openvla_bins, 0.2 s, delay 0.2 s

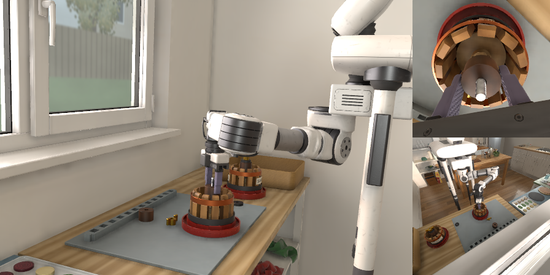R 21 166 1325, -6 99 14, 47 15 -87, 51. Base. Camera 494, 5 -99 -14

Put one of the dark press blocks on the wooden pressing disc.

128 134 129 128 128 128 95 128 128 128
